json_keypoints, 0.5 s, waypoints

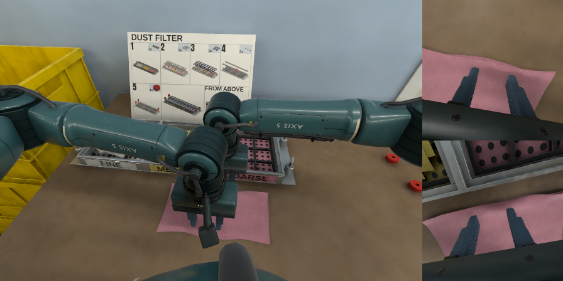R 409 17 44, -1 0 -100, -2 -100 0, 42. L 310 38 45, 0 0 -100, 4 100 0, 42. Base. Head 6 43. Camera 112 8 465, 73 7 -68, 10 -100 0
{"right": {"points": [409.3, 16.4, 164.0, 409.3, 47.9, 44.1, 408.0, -14.0, 43.9]}, "left": {"points": [309.9, 38.4, 164.9, 311.0, 69.0, 44.8, 308.3, 7.0, 45.0]}, "base": [0.0, 0.0, 0.000], "head": [0.099, 0.751]}

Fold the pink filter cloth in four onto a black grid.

{"right": {"points": [407.8, 25.3, 142.6, 408.5, 56.9, 22.7, 405.8, -5.0, 22.4]}, "left": {"points": [310.7, 31.2, 143.2, 312.1, 61.2, 22.9, 308.5, -0.9, 23.5]}, "base": [0.0, 0.3, 0.000]}
